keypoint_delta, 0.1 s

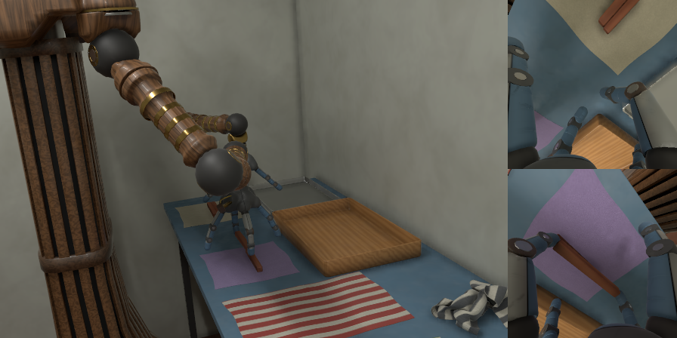R -87 650 1551, 0 100 0, -28 0 96, 155, tips 0 -91 179, 116 0 177, 0 83 179, -116 0 177. L -91 616 1876, 0 100 0, -25 0 97, 40, tips 0 33 178, 143 0 160, 0 -27 178, -146 0 158. Base. Camera 725, -2 26 97, 100 8 0

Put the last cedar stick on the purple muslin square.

R507511486491499513507499487t500512501i500500500m500481500r500500500 L513501481502499495499499503t500498501i503500497m500501500r501500500
